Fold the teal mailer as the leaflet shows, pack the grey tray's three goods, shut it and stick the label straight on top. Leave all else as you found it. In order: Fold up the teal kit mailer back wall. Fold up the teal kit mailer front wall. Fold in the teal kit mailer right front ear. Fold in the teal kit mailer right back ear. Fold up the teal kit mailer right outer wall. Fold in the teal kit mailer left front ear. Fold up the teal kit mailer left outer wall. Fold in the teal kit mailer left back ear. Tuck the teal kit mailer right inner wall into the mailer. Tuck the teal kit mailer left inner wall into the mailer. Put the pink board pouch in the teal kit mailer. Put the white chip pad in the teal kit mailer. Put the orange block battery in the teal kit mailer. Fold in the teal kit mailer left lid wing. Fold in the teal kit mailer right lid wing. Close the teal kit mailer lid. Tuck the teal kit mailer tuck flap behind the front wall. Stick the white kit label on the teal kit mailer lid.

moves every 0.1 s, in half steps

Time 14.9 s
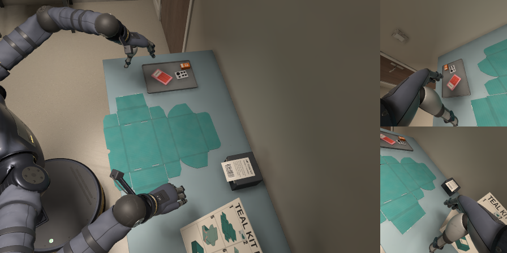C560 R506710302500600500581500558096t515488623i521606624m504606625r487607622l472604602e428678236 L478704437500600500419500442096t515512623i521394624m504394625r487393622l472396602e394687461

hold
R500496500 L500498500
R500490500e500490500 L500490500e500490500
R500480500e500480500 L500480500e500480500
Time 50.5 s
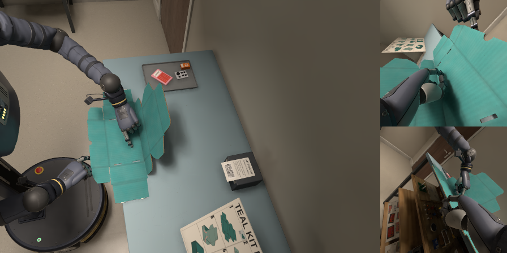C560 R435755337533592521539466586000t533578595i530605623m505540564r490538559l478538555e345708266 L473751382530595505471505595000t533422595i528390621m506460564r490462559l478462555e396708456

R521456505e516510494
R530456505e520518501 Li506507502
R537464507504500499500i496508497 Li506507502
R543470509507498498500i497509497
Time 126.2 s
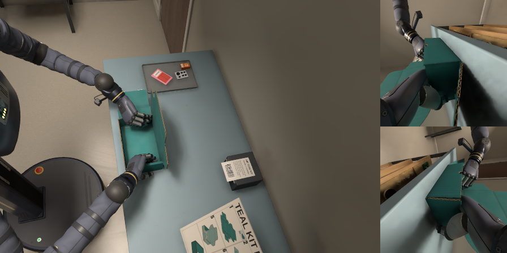C560 R495749342566573520475496597016t515529624i521561626m504559626r488560622l473561609e425707246 L487745392580559508486506599001t515463624i521446625m504447625r487449621l473449609e376720447

R501510496t501513497i500494498m500497498 L500472500495496519500t500503500i500496500m500496500r500495500l500495500
Rt502526491i500488495m500494497 L498450501493498529500t500512500i500488500m500488500r500484500l499484500
Rt504532486i500485493m501491496 L495438503491498535500t500519500i500481500m500483500r500482500l499478500
Rt503526488r500496500l500496500 L492440506491500537500t500524500i500475500m500474500r501479501l501477501
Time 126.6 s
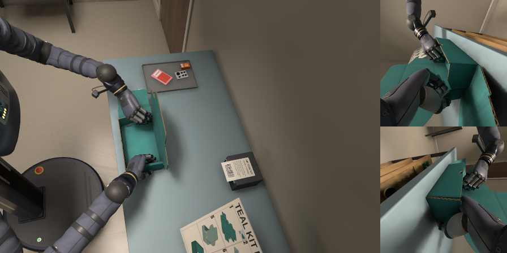C560 R495749342567572520476496597004t516538622i521556624m504557624r488558622l473560609e425707246 L485737392567574506482508598025t515475624i521434625m504436625r487434621l472432609e383718449

Ri499486494m501491497r500495498 L484444521487504536500t500518500i500480500m500480501r500479500l501482500e535474523
Ri498485494r500494498l500496500 L475448541481506532500m500486500r500487500
Rt502524489i498486494l501498500 L466452561477506527500r500492499
Rt502522491i499488495m500492497 L459454572475508527500l500497500
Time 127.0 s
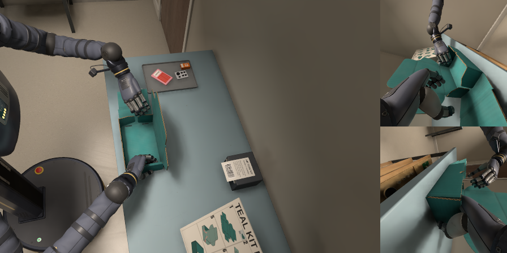C560 R495749342567572520475496597004t516537623i521556624m505556625r487557622l472557609e425707245 L479725400548587494483516597063t515492624i521414625m504414625r487414622l473415610e387712456

Rt502520492i499490496m500493497 L458460576473508526500r500499500
Rt501517493i499491496m500494497r501496499 L464468577471508524500l500498500
Rt501515495i499493497m500495498r501497499 L471488575471508524500
Rt501513496i500494498m500496498 L477506573470506521500
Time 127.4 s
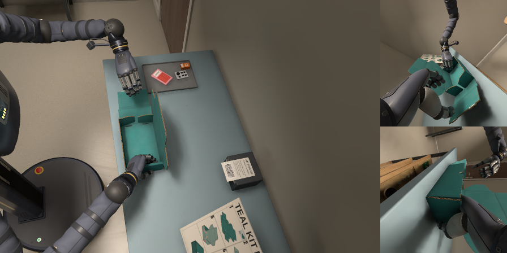C560 R495749342567572520475496597005t516537623i520556624m504556625r488556622l473557610e425707245 L470719415531591472485533593064t515493624i521414625m504413625r487413622l472412610e381706464

Rt501512496 L486526573468504519500
L490540570468504519500l500499500
Ri500495498 L494544563471504517500
Ri499494498 L496542555474502514500
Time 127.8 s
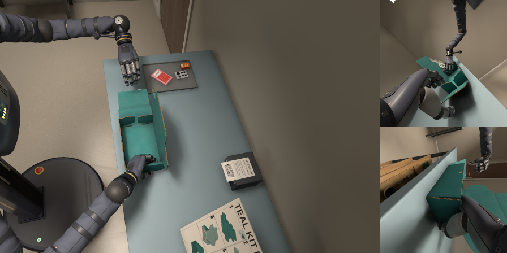C560 R495749342567572520475496597005t516536623i521556625m504556625r488556622l473557610e425707245 L466725429518585450482552583064t515493624i521414625m504413625r487413622l472412609e381706464

L497530536483502510500
Rt501514495 L499516518492502506500
hold
hold
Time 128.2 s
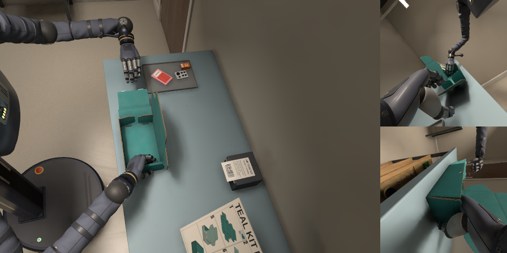C560 R495749342567572520475496597005t516536623i520556625m504556625r488556622l473557610e425707245 L466729434513581443480559578064t515493624i521414625m504413625r487413622l472412610e383706463

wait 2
Rt500513495
hold
L502502500
hold
L502502499
hold
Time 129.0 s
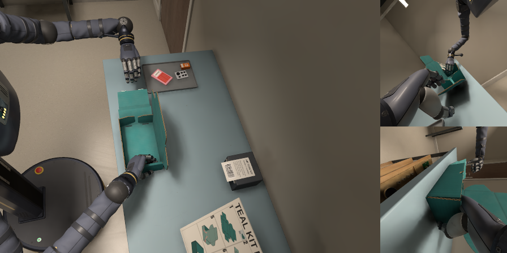C560 R495749342567572520475496597005t516536623i520556625m504556625r488556622l473557610e425707245 L466729434513581443480558579064t515493624i521414625m504413625r487413622l472412610e383706463

hold
hold
L506530500486500497500
L510556501479502495500
L508562500490502498500
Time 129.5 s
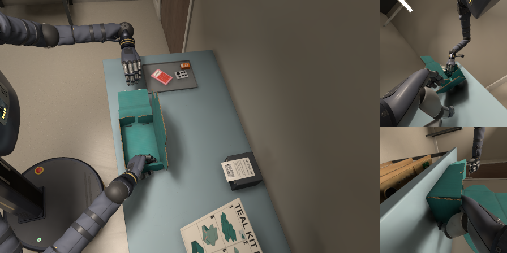C560 R495749342567572520475496597005t516536623i520556625m504556625r488556622l473557610e425707245 L467735434514576436482565574064t515493624i521414625m504413625r487413622l472412610e386709460

L504552499506500501500
L506534485514500503500
L508514469514500503500
L510492459496500499500
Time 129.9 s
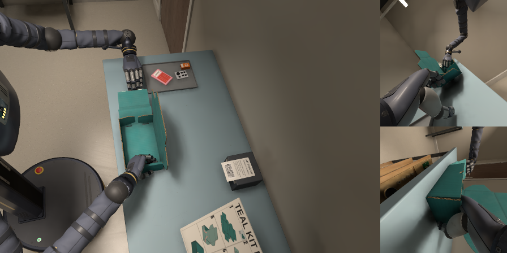C560 R495749342567572520475496597005t515536623i520556625m504556625r488556622l473557610e425707245 L468743431513580441481560578064t515493624i521414625m504414625r487413622l472412610e387710458

L511478455476500496500
Ri500496498 L513472448480500497500m500498501
L514470444
Rt501515495 L513476448498502500500m500501501
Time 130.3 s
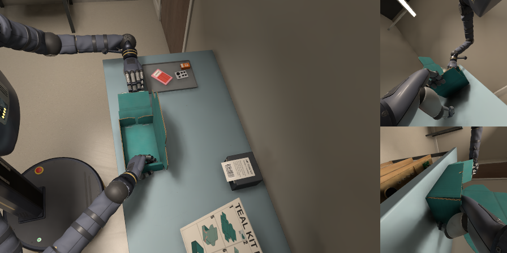C560 R495749341567572520475497597005t515536623i520556624m504556624r488556622l473556610e425707245 L470736421516572432483570570064t515493624i521414625m504413625r487413622l472412610e387713454

R500510500t501515495i500495498 L510480459
Rt501516494i500494498m500495498 L509482465496500499500
Rt501517494i500492498m500494498 L509484465496500501500
L510486459494500499500m501500500
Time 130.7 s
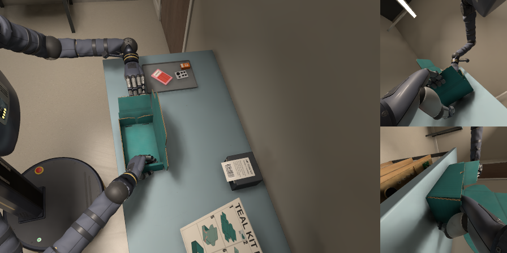C560 R495749341567572520475496597005t516536623i521556625m504556625r488556622l473556610e425707245 L472732413515570430484571568064t515493624i521414625m504414626r487413622l472412610e388715451

L514488454494500499500
Rt501515495i500494498 L512490452
Rt501513496i500495498m500495498 L512492452496500499500m500499500
Rt500511496i500496498m500496498 L512500452494500499500e506510483
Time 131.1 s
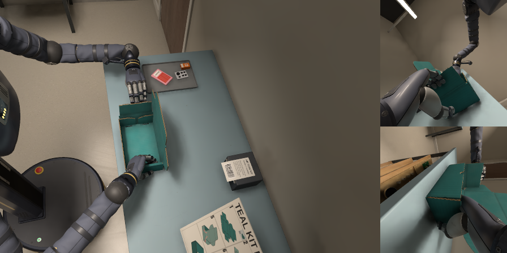C560 R495749341567572520475496597005t516536623i521556625m504556625r488556622l473556609e425707245 L475729402516568428484574566063t515493624i521414625m505414625r487413622l472412610e389717447

Rt500510497i500497498 L514506454494498499500
Rt500509497i500498499r500498499 L513508456496498499500
Rt500511497i499497499 L511512455498500500500i501499500
Rt501513496i499496499l500499500 L511520457508500502500m499499500
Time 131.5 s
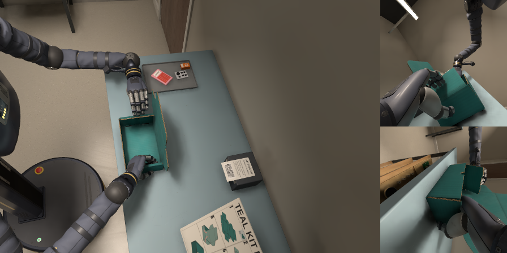C560 R495749341567571520475496597006t515536623i521556625m504556625r488556622l473556609e425707245 L477731393517565426485576563063t515493624i521414625m504415625r487413622l472412610e391720442

Rt501514495i499495498 L512526462519500505500
L509526471529500507500
Rt501513496i500496499l500498499 L506522483531500508500i499500500m500498500
L504518493519500505500
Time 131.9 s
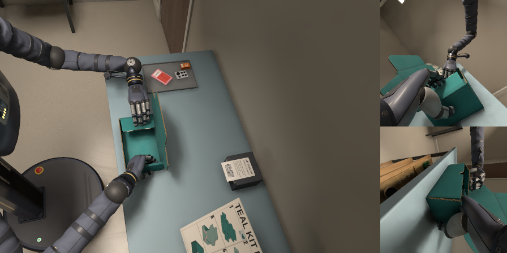C560 R495749342567572519475497597005t515536623i520556624m504556625r488556622l473556610e425707245 L478736387514578439482562576064t515493624i521414625m504413625r487413622l472412610e394718443

Rt501514495 L501516496m500499501
Rt501513496l501499500 Lt499500500
Rt501512496i500497499 Lm500501501
Rt500511497i500498499 L502502499
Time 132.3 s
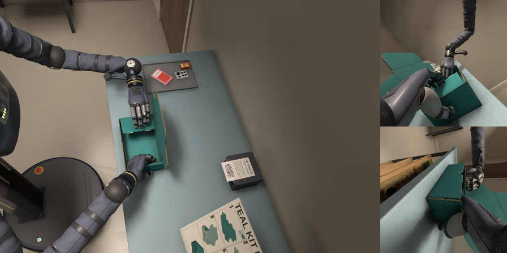C560 R495749342567572519476497597005t515535624i521555625m504556625r488556622l473556610e425707246 L478738387513580441481560577065t515493624i521414625m504412626r487413622l472412610e394718443

hold
Rt500510497m500497499 L503504497504500501500i500505500r500504500l500502500
L501504494516500504500i500513500m500500499r500512500l500509500
Ri500499500 L502506492527498507500i500513500r500512500
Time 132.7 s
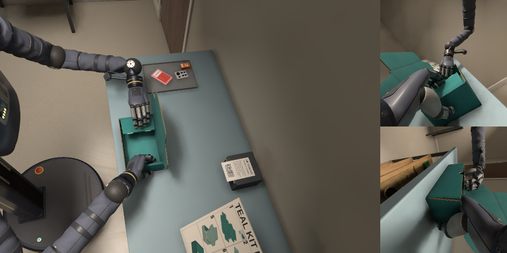C560 R495749342567572519476497597006t515535624i521556625m504556625r488556622l473556610e425707246 L478738386512583445480556580063t515493624i521417625m504413626r487418622l473416611e394718443

L502508492528498503500t501491500i500502500m500502499r500501500l500502498
L503506495523500498500t501489500i500497500
Rt501509497i500498499 L503506497519500497500t501489500i500498500m500504500r500498500l500499500
Rr500499499 L505506495519500497500i500503500l500501500
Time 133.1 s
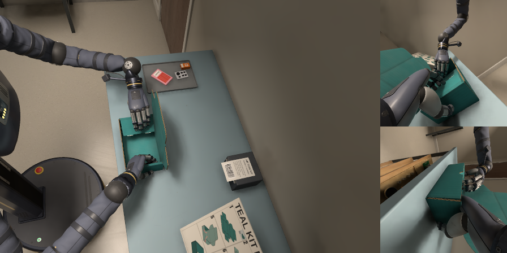C560 R495749342567572519476497597006t515535624i521556625m504556625r487556622l473556610e425707246 L478740386512591461479540589056t515488624i521419625m504415625r487420622l473419609e396716446

Rt501508497i500499499 L505508495526498494500i500505500m500503501r500503500l500503500
Rt501511497 L507512496533498494500t499494499m500503500r500503500l500503500
Rt501513496i500498499 L507514496535496492500t499493499i500505500m500503500r500503500l500503500
Rt501516495i500496499m501496498 L509516498533496492500m500503500r500503500l500503500
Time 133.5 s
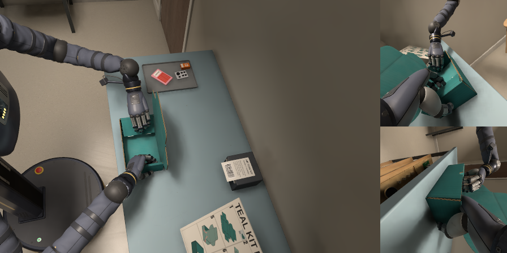C560 R495749341567572519476497597006t515535624i521556624m504555625r487556621l473556610e425707246 L479742386517597483479520596048t516484624i521423625m504419625r487424622l473422609e398714448

L508516500523496489500t499494500i500505500m500503500r500503500
L507514504516498486500m500503500r500503500l500502500
Rt501514495 L507514506512498485500t499494500i500504500l500502500
Rt501513496i500498499 L507512506510498486500t499494499i500505499m500503499r500503500l500503500
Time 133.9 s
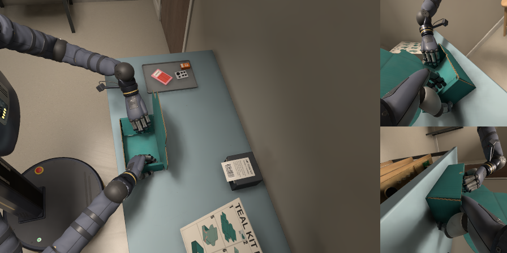C560 R495749341567572519476497597005t515535624i521555624m504556625r487556621l473556610e425708246 L481745387527596497478509597041t515480624i521425625m504422625r487427622l473425609e397714448

Rt501512496 L507512506508498485500i500506499m500503500r500503500l500503500
L506512508506500485500t500495499i500506499m500503500l500503500
L506510508506500485500t500495499i500506499
L504508507504500484500t500494500i500506500m500503500r500502500l500502500
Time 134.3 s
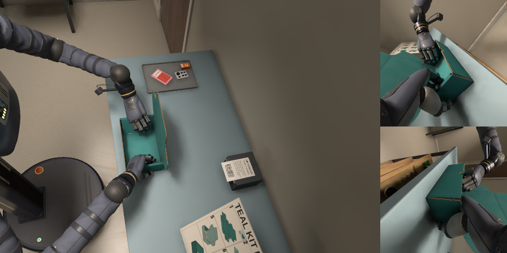C560 R495749341567572519476497597005t515535624i521556624m504555625r487556621l473556610e425708246 L482747389537593502479506597033t515475623i521429625m504426625r487430622l472429609e394715449

Rt501513496 L504508507504500484500t500494499i499506499l500502500
L506508508506500485500t500493499i499507499m500503500r500502500l500502500
L504506507505498487500t500492498i500508498m500504499r500503500l500503500
L504504507505498487500i500509498
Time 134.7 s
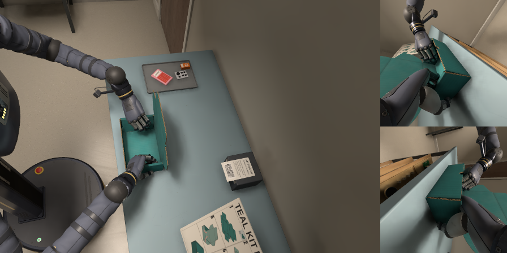C560 R495749341567572519476497597005t515535624i521556624m504555625r487556621l473556610e425708246 L483747390547588505479506598025t515470623i521432625m504430625r487433622l472431609e390716450

L504504509505498489500t500493499i500510498m500503500r500502500l500502500
Rr501500500 L504506509505500489500t500492499i499512498m500503500r500502500
Ri499498500 L506506510505500489500t500491498i499513497l500502500
L504506507505500489500t500489497i499516496m500504499r500503500l500503500
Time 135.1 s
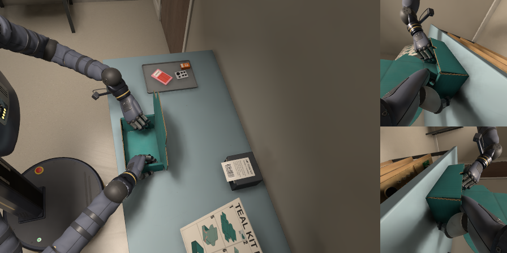C560 R495749341567572518477497597006t515535624i521556625m504555625r488557621l473556610e425708246 L483747391555583507479505598021t516468623i521431625m504432624r487436622l472433609e387716450

Rr500499500l501498499 Lt500488497i499517496m500504499
Rt501512496 Lt501487496i499517495m500504499
Rt501511496i500499499l501499499 Lt501486495i499518495m501504499r500504499
Rt501510497 Lt501485495
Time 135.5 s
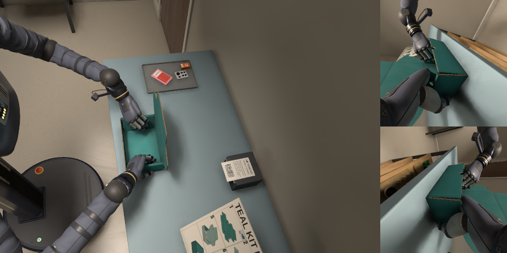C560 R495749341567572518477497597006t515535624i520556625m504555625r488556621l473556609e425708246 L483747391557581508480505598019t516467623i521432625m504434624r487437622l472436609e385716451

Lt501484494i500519494m500504498
Rt501513496i500498500l500501500 Lt501483494m500505498r501502499
Rt501514495i500497499 Lt501482493i499520494
Rt502515495
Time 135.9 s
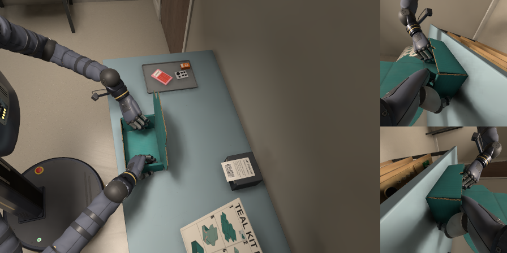C560 R495749341567572518477497597006t515535624i521556625m504555625r488556621l473557609e425708246 L483747391557581508480505598019t516467623i522433625m504434624r488438622l472436609e385716451

Rt501513496l499500500 Lt501480492i498521493r500504499
Rr500499499
Lt501478492i499522493m500506498
Ri500498500 L506504508
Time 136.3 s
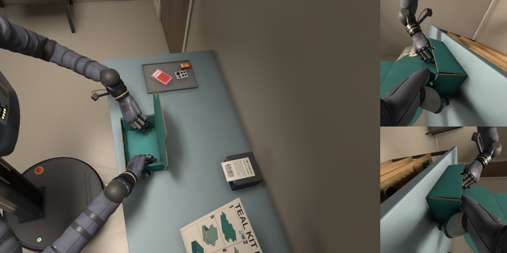C560 R495749341567572518477497597005t515535624i521556624m504555625r488556621l473557609e424708246 L483747391557581508480505598018t515467623i520433625m504434624r487438622l472436609e385716451

Lt502477490i500522492
L506504508500498500500t502474490i500523492m501508498r501505498l500502500
Rt501512496r499500500
Rt501511496i500499499
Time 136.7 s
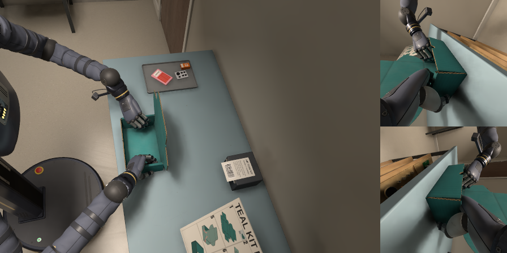C560 R495749341567572518477497597006t515535624i521555625m504555625r488556621l473557609e424708246 L483748392558581509479505598004t515461622i521443623m505441623r488441621l472437609e385716451

Lt502479491i499515495m500504499r500504499l500503500
Rt502510497 Lm500505499l500503500
Rt502513496r501499500 Lt502478490i499516494l500503500
Rt502516494i500497499m500496498 L504502499500500498500t502476490i498517493m500506498r500504499l500503500
L502506499504500484500
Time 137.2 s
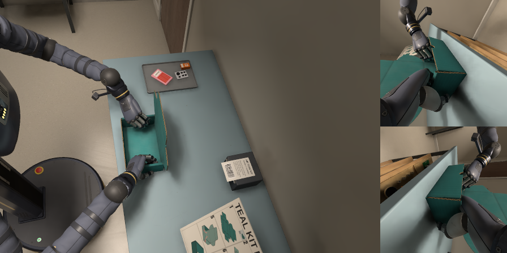C560 R495749341567572518477497597006t516535624i521555624m504555625r488556621l473557609e425708246 L483748392558581509479505598004t515462622i521443624m505442623r488441621l472440609e385716451

L502510499507500473500
Rt502517494 L502516499505500479500r501505498l502503499
L502522499503498488500t504477490i501515494
Rt502516495 L504522501t504478491i502514495m500504498r500504499
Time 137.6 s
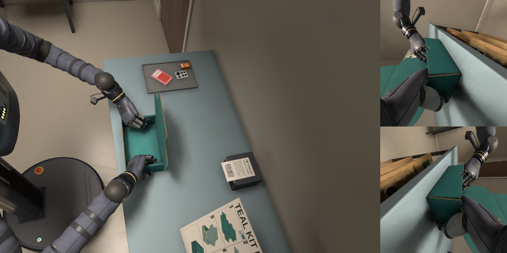C560 R495749341568572518477497597005t516535623i521555624m504555624r488556621l473557609e424708246 L483748392569571511480504598004t513462623i518444624m505442623r488442621l472441609e380718450

L504520501t505479491i502513495r500503499l501501500
Lt505480492l500501500
Rt501515495i500498500 Lt505481492i499512495
Rt501511497i500499500m500497499 Lt503486495i499509497m500503499
Rt500504499m500499500 L504524501t501495499i500503499m500501500r500501500l500501500
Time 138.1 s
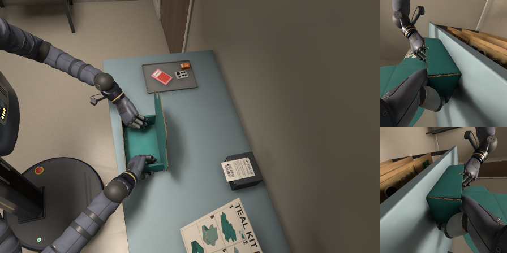C560 R495749341568572518477497597006t516535624i521555625m504555625r488556621l473557609e424708246 L483748392569571512479504598004t513463623i521444624m504442623r488442621l472441609e380718450

Rt500499500i500501500m500501500r500501500l500501500 L504526501t500501500i501499500m500499500r500499500l500499500
Rt500498500i500503500m500503500r500503500l500503500 L504530501t500502500i500498500m500498500r500497500l500498500
Rt500498500i500504500m500504500r500504500l500504500 L503530503t501502500i500496500m500496500r500496500l501497500
Rt500497500i500505500m500505500r500505500l500505500 Lt501502499i500495500m500496500r500495500l500495500
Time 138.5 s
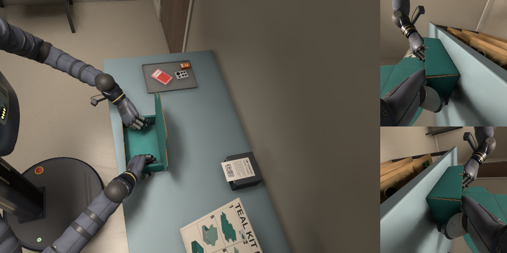C560 R495749341567572519476497597012t515531624i521558625m504558625r488558621l473559609e425708246 L484749391568572511479505598010t513466623i521443624m504440623r488439621l472439610e380718449

Rt500496499i500506500m500507500r500507500l500508500 Lm500498500r500497500l500496500
Rt500496500i500505501l500507500 Li501496501
Rt500499501i500504501m500504501 Lt500501500i501496501
Rt500501501 Li501495501
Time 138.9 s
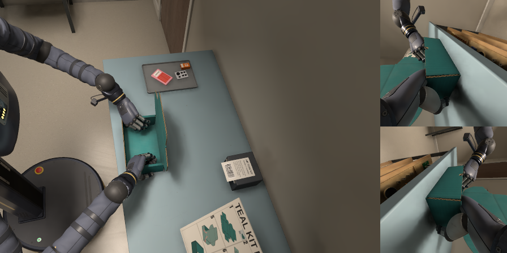C560 R495749342567572519476496597023t515527624i521564625m504564625r488565621l473567609e425707246 L484750391568573511479505598013t513467622i521441624m504438623r488436621l472435610e380718449

Rr500501501
R500506498 L501522504t500506501i500489502m500495501r500494500l500492500
R497482497500498502500 L501504504t501516502i500478502m500485502r500489500l499485500
R492454498499500506500 L501480502502502499500t501523502i500467501m500481502r500482501l498478500
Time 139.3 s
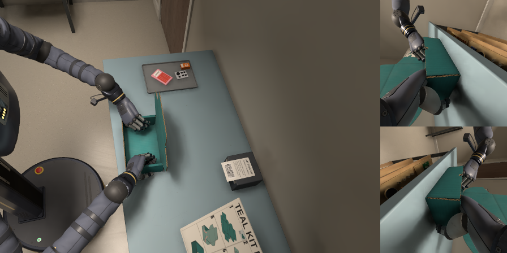C560 R494748341566573519476497597022t515528625i521565626m504565626r488566622l473568609e425707245 L483749392567573512479504598028t513474624i521430625m504432625r488431621l472427610e380718450

R486428498499502512500 L494446500499504504500t501521501i500467498m500479501r500480500l500482499
R477420494499504518500 L480420499495504513500i500489499r500486500
R480430482500512523500 L473418501493500521500i500503500r500493500l502496499
R484450473504520524500 L474430506490492524500i500508501
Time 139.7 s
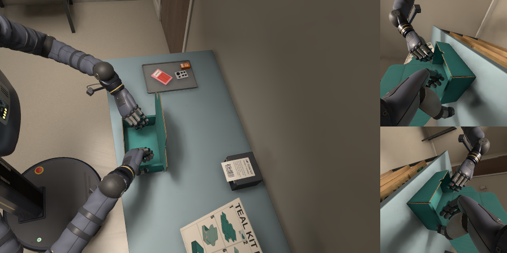C560 R490733339557581516481494598022t515529625i521565626m504565626r488566622l473568609e428702242 L480735392561579508480505598070t514494625i521406625m504412626r487411622l472409609e384714454

R492466465506524524500 L480450513486482523500t501501500r500499500
R495480462507528522500 L483468518484474521500
R495484462507528520500e478490482 L482480520483472518500
R493486461507528520500 L482482522483470516500i500501500e485508494
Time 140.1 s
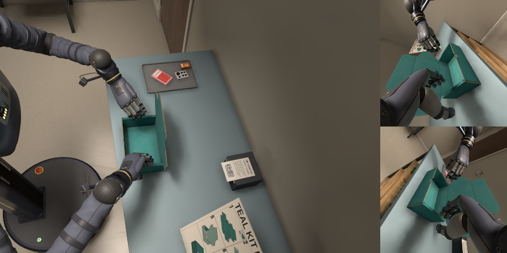C560 R488727331545589510502488599022t515529625i521565626m504565626r488566622l473568609e425698237 L475727395546588507463512592070t515495625i521410625m504411626r487410622l473410609e384713455

R495484462507528520500 L484484523485470517500e487510493
R497486462507530520500 L486484521485470517500
R498486460507530520500 L486484523485470517500
R496486460507528520500 L486486523485470519500
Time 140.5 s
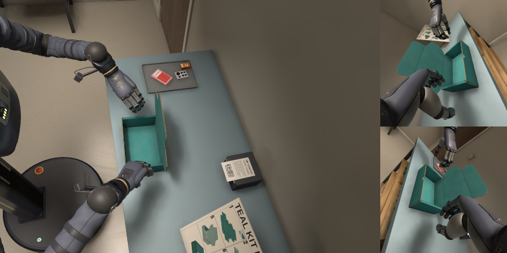C560 R487724322533594507526484595022t515529625i521565626m504565626r488566622l473568609e421695232 L471724400533594506441516579069t515495625i521411625m504411626r487410622l473410609e382715455

R495484462507528522500 L484486523485470519500
R495486462507528522500 L484484523485470517500
R496486460507528520500 L485484525485470517500
R497486462508526518500 L486486523485472517500
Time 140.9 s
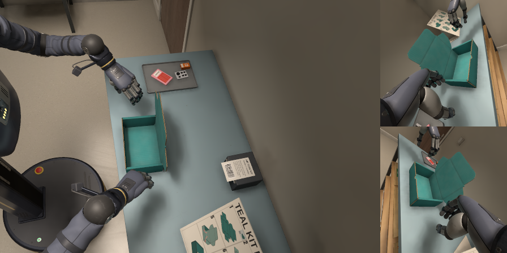C560 R485721314518598507548485586022t515529625i521565626m504565626r488566622l473568609e417689228 L467721405519598500423515562069t515495625i521411625m504411626r487410622l473410609e380715454

R498492477505516512500 L490492514491482510500
R500498492501506504500 L497498503497494503500
hold
hold
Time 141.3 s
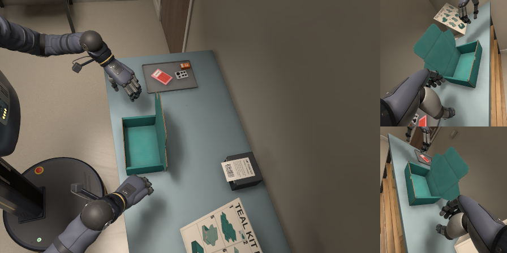C560 R485720311514599508555486582022t515529625i521565626m504565626r488566622l473568609e416687226 L466720407515599497417514555069t515495625i521411625m504411626r487410622l473410609e380715454

hold
Lt500502500i500497501m500498500r500501500
Lt500507500i501492501m500494500r500516496l500506502
Lt500513499i502488500m501489500r501541480l503532498
